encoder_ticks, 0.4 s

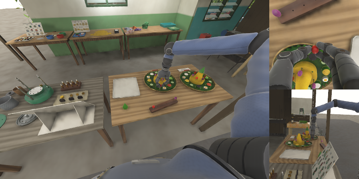R joints 105 56 -119 104 -73 5 61, 721 -432 921, -1 0 -100, 26 97 0, 10, tips 0 -18 177, 15 16 179, -15 14 178. Torso joints 730. Base. Camera 131 -23 1549, 68 -16 -72, -23 -97 0
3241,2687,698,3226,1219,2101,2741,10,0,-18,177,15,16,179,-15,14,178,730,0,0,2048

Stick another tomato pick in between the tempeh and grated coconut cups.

3221,2584,694,3049,1238,2155,2676,0,0,-7,172,15,5,175,-15,6,175,729,0,0,2048
